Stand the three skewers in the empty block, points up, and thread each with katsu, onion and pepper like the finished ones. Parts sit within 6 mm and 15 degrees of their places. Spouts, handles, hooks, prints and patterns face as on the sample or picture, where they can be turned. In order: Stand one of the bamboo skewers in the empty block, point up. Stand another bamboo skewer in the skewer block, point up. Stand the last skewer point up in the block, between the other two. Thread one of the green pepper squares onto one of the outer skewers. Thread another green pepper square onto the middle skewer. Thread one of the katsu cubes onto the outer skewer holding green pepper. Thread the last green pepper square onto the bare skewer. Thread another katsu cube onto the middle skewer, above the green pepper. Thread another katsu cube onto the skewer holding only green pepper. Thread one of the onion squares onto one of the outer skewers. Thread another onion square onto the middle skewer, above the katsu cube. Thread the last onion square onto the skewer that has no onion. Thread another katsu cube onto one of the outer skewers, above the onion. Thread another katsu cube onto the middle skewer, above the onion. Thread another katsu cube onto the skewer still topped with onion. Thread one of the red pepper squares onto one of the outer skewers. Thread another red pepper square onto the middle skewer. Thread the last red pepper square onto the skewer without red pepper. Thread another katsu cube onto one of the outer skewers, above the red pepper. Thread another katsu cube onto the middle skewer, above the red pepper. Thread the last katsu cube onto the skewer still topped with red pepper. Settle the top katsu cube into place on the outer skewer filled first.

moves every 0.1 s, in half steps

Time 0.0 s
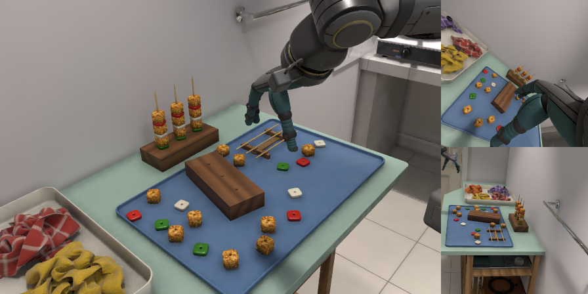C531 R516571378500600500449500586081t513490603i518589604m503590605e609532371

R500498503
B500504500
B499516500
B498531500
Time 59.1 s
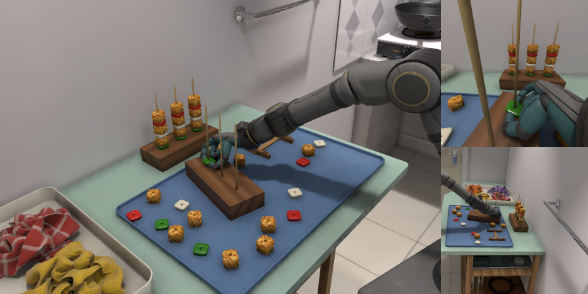C531 R485633452439571464449500586012t515522590i514555591m505538553e579563401

Re536506544
Re536510544
Re534512543
Re531514540
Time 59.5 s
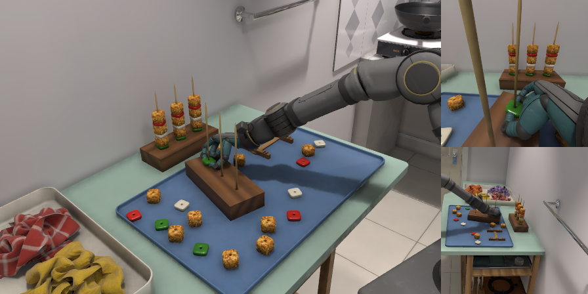C531 R485633452440571464449500586012t515522590i514556591m505538553e585564408

R500504503e528514538
Re524516534
Re521516528
Re519514524
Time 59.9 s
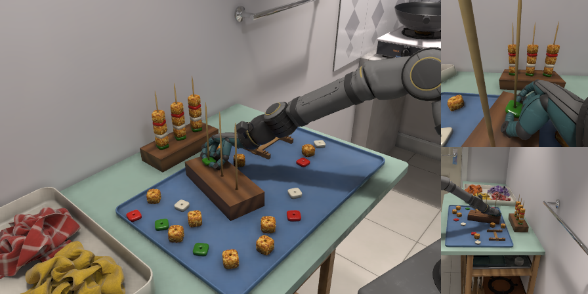C531 R485633452440571464449500586012t515522590i514556591m505538553e590566414

hold
Re513512519
hold
Re513512519
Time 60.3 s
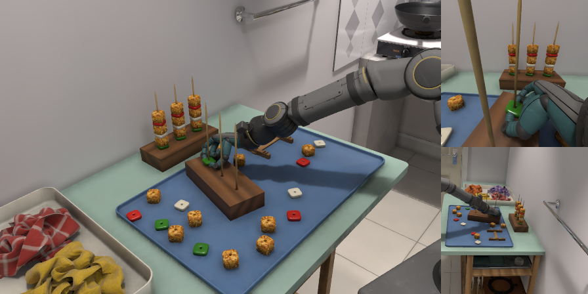C531 R485633452440571464449500586012t515522590i514556591m505538553e592568416

hold
Re510512516
hold
Rt499508498i502489496
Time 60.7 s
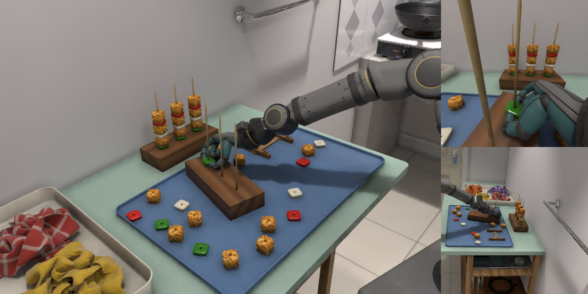C531 R485633452440571464449500586012t515522590i514556591m505538553e594569418

R500502503t500503499i501495499e507508511
R500498503t500499500i500501500e506506508
Re505504507
Rt500498500i500501500
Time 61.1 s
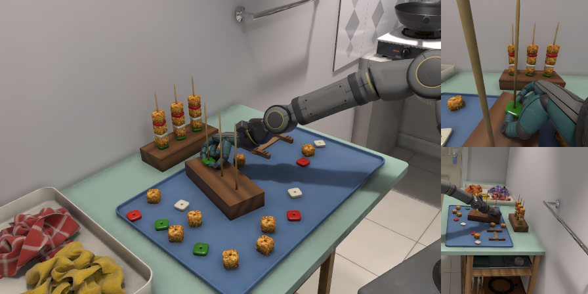C531 R485633452440571464449500586015t515520591i514558592m505538553e595570419

Rt499498500i499501500
R502498501t499496500i499504500
R507490504t498490500i498511499m500499504
R516480509t497490500i499511499m500500505
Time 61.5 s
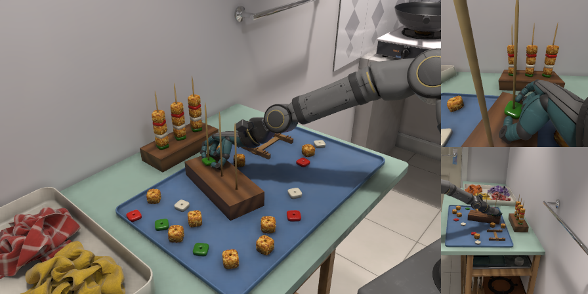C531 R486633452440571464449500586022t514515591i514562592m505537554e595570419

R530468505t498494500i499507500m500500506
R544460495500502500500t500499500i500502500m500500505
R559452469498504499500m500499504
R570446446500506497500
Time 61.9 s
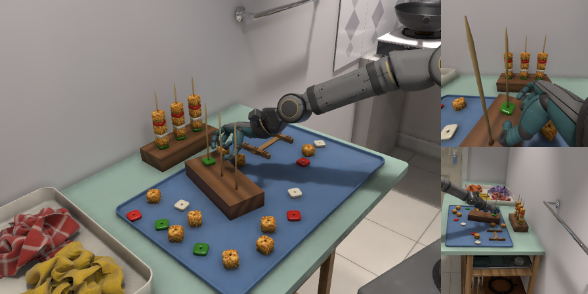C531 R494625450439571465450500587030t513510591i513569591m505536561e602564416

R578444424500508497500m500500502
R579448415500510497500
R566460417498510496500
R551472428498508496500
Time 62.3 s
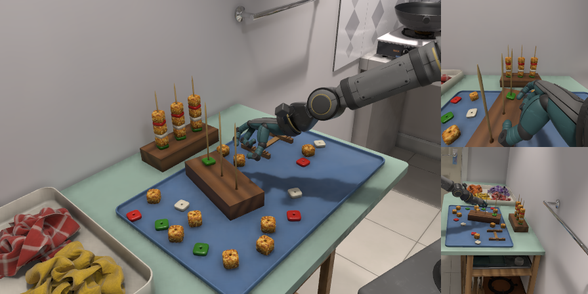C531 R507616435438572469456501590030t513510591i513569591m505537562e613552398

R539478439498506496500
R535482443500506497500
R526486448
R519492453501504498500
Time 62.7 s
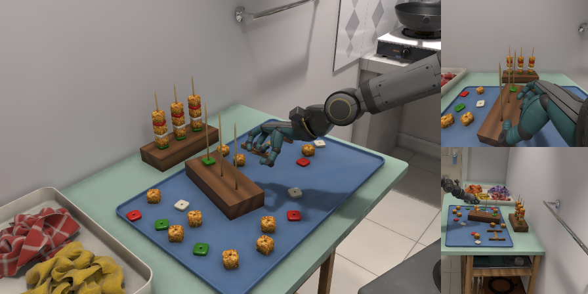C531 R512614426438573472459501591030t513510591i513569591m505537562e617548384

R512494455498504499500e518498460
R512494455500506497500e525502474
R512494455500506497500e535506496
R504500446501508496500e529506512
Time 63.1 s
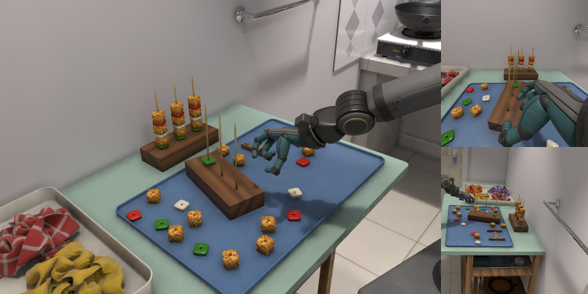C531 R515613417439575474463502593030t513510591i513569591m505537562e621548378

R493508434502512494500e514504520
R474520425505518491500e475498513
R451534421506524487500e429490494
R430550425506526481500e381488464
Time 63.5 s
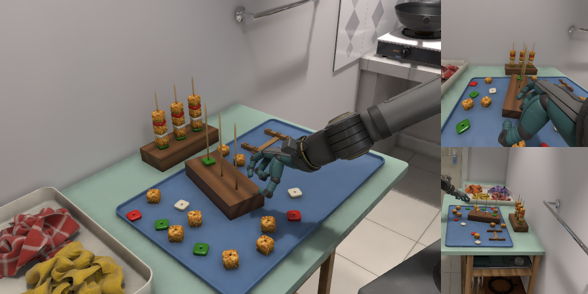C531 R509617403442580483474501597030t513510591i513569591m505537562e619548380

R415564430504528480500e354498425
R413568441504528480500e351518391
R415570451504526483500e363542374
R429560463505520485500e391554388
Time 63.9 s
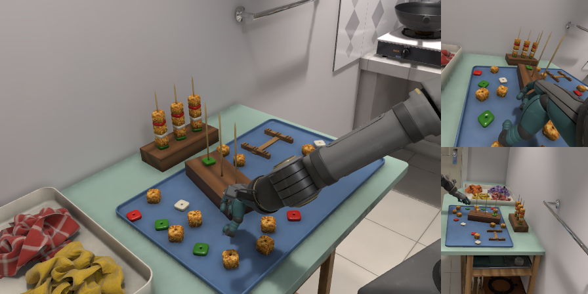C531 R495629394450586494490501599030t513510591i513569591m505537562e592550364

R447548476505514491500e420552418
R468532488502508494500e451536453
R485516495501504498500
hold
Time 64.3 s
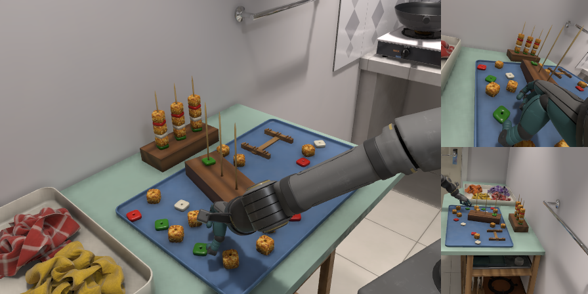C531 R488636391454589499497499600030t513510591i513569591m505537562e581558353

hold
hold
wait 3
R490512502t501507499i501495500
R480524502497502500500e473524479
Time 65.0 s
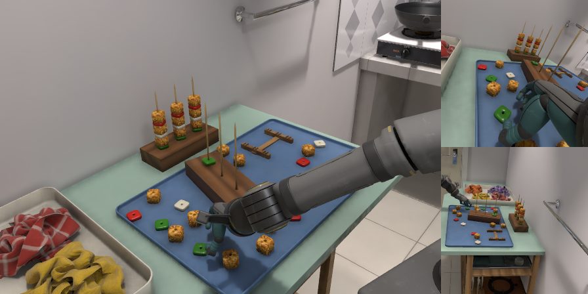C531 R487637390453588499496499600026t513513591i513567591m505537562e580558352

R476536500i500495500e467534471
R479536500499502502500i500495500e471534470
R489528501t500501500i500495500e478526476
R493516502i501495500e489516482
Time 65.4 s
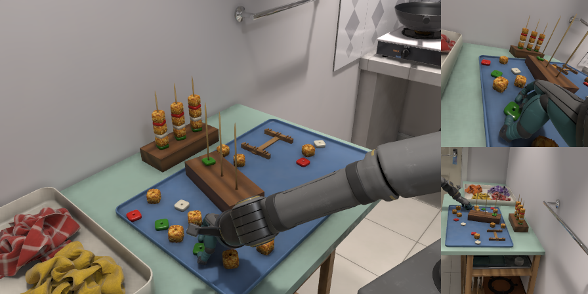C531 R483643390453588499498500600019t514517590i514561591m505537562e575564347

Rt500501500i500495500
R502502501t500503500i500495500
Ri500497500
Rt500502500m500500499
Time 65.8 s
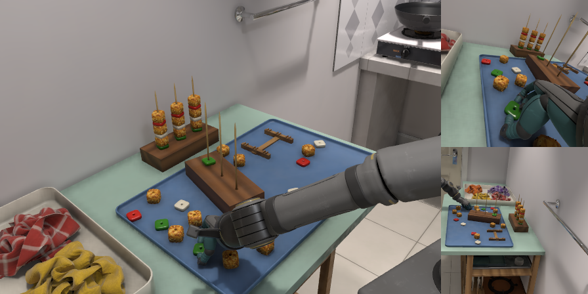C531 R483644390453588499498500600016t514519591i514557592m505537562e574565346

Rt501504499i501496498m500500497
Rt500506498i501494497
Rm500500497
Rt500507498i501492497m500500497
hold
R500496503t501508498i502491497m500500497
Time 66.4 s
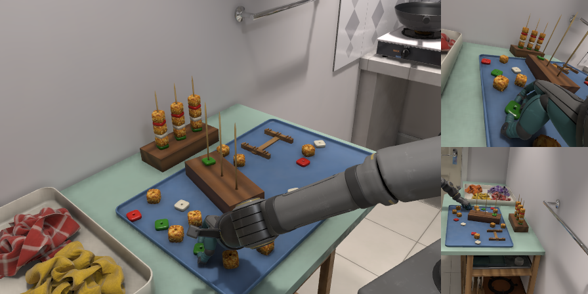C531 R483644390453588499498500600014t514520590i514557591m506537558e574565346

R500482506t501511496i502488495
R502460510500498500500i502487495m500500497e515486505
R504430520500494500500t501512496i502486494e528472519
R509408529497490500500m500500498
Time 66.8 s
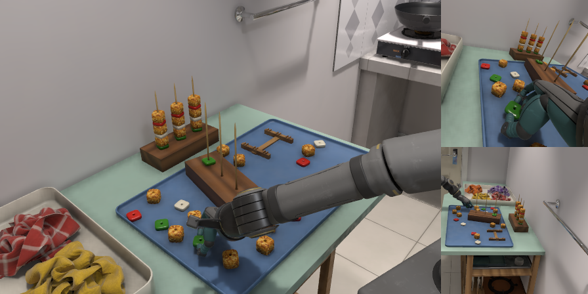C531 R483637392453588498496500600013t514521591i514556592m506537555e577562348

R512392542497486500500
R515384553499484502500
R515384560500482500500t501512495m500501499
R516384564499482502500
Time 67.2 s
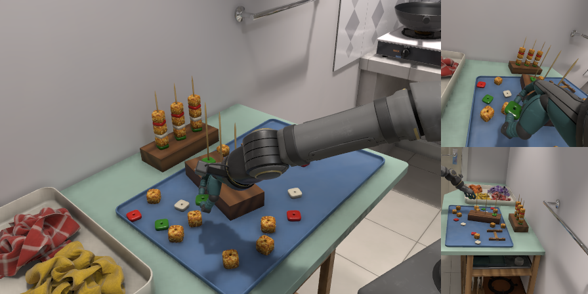C531 R486620399453588493488501599013t514521591i514556592m506537554e586553358

R518388571499478502500
R521392576499476502500
R524400586502474501500
R524412595502470501500
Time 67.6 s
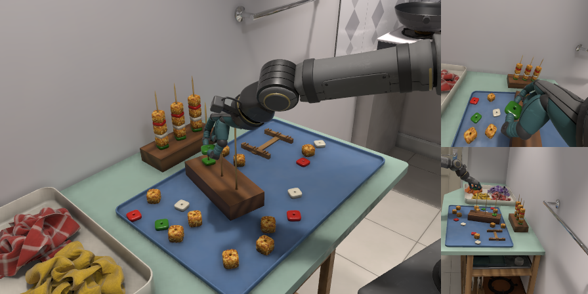C531 R489600411454588486474502597013t514521591i514556592m506538553e594549369

R526432604502468501500
R526454614500464503500
R522478616502464501500e452514519
R519494613503466500500e434522522
